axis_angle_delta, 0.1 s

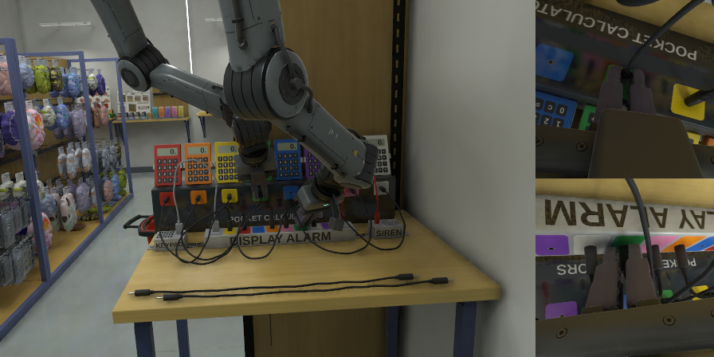R 407 -3 853, 14 69 -71, -98 21 0, 10. L 378 122 907, 40 39 -83, -81 58 -12, 10. Base. Camera -306 -734 1185, 62 75 -22, 76 -65 -4

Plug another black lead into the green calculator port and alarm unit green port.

right position: 0.0 0.1 0.1; rotation: 1.00 -0.07 0.00 0.7; gripper: 2.0
left position: -0.1 -0.1 0.0; rotation: -0.66 0.75 0.00 0.5; gripper: 2.6
base: 0.0 0.0 0.0
